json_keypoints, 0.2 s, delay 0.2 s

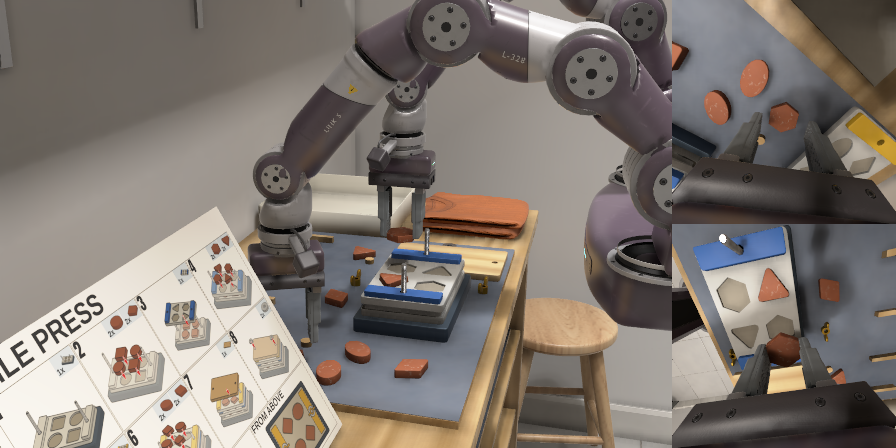R 431 -41 127, 0 0 -100, 100 0 0, 40. L 524 228 57, 1 -1 -100, 89 45 0, 57. Base. Camera 151 1191 548, 29 -91 -31, -95 -30 -1
{"right": {"points": [431.2, -40.7, 246.9, 401.0, -41.0, 126.9, 461.3, -40.9, 126.9]}, "left": {"points": [522.8, 228.6, 177.4, 558.0, 244.8, 57.6, 489.4, 210.4, 57.3]}, "base": [0.0, 0.0, 0.000]}

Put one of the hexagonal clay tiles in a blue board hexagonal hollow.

{"right": {"points": [427.0, -30.4, 213.9, 398.2, -29.6, 93.9, 455.7, -29.8, 93.9]}, "left": {"points": [522.8, 227.4, 176.7, 558.3, 244.0, 56.9, 489.8, 209.5, 56.4]}, "base": [0.1, 0.0, 0.000]}
